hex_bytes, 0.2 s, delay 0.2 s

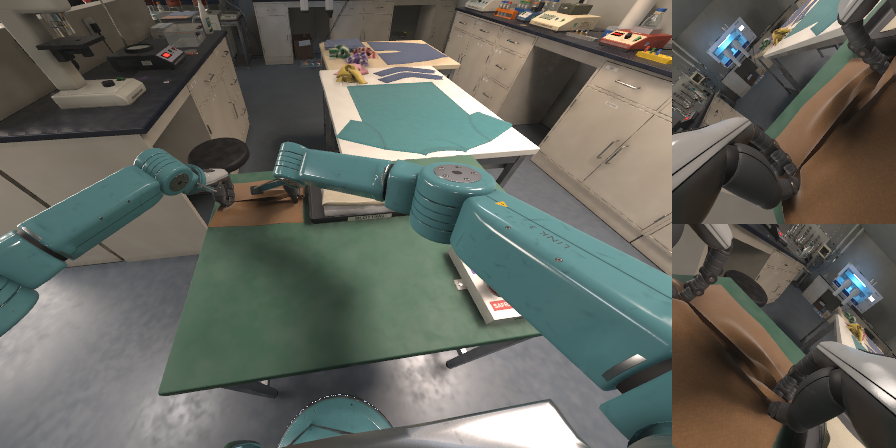R -120 447 478, -1 100 6, -20 -6 98, 6, tips 15 37 123, 21 52 125, 4 66 125. L -308 448 463, -1 100 6, -2 6 -100, 7, tips 16 -38 123, 21 -54 125, 4 -67 125. Base. Head -8 50. Camera 1263, 0 77 64, 100 0 0

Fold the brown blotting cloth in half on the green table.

7FE8057F1800800800DC87FF7C780680586881E80081C80E8087F57E6800800800D567FE82A7FA8007B18008007E1800800800800800800
